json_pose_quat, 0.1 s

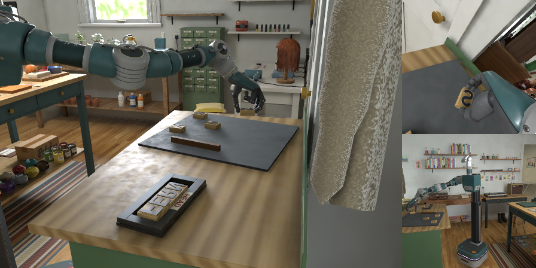R 790 -206 103, 3 -1 -100, 89 -45 4, 45, tips 16 16 124, 24 76 126, 6 76 125, -10 43 56, -22 42 51. Base. Camera 189 -1167 429, 38 86 -35, 91 -41 -1
{"arm": {"position": [0.790, -0.206, 0.103], "rotation": [0.015, 0.850, 0.526, 0.011], "gripper": 0.045, "thumb": [0.016, 0.016, 0.124], "index": [0.024, 0.076, 0.126], "middle": [0.006, 0.076, 0.125], "ring": [-0.010, 0.043, 0.056], "little": [-0.022, 0.042, 0.051]}, "base": [0.000, 0.000, 0.000]}

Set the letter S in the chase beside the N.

{"arm": {"position": [0.786, -0.209, 0.103], "rotation": [0.014, 0.842, 0.539, 0.011], "gripper": 0.030, "thumb": [0.017, 0.034, 0.121], "index": [0.023, 0.066, 0.124], "middle": [0.006, 0.067, 0.123], "little": [-0.021, 0.041, 0.052]}}
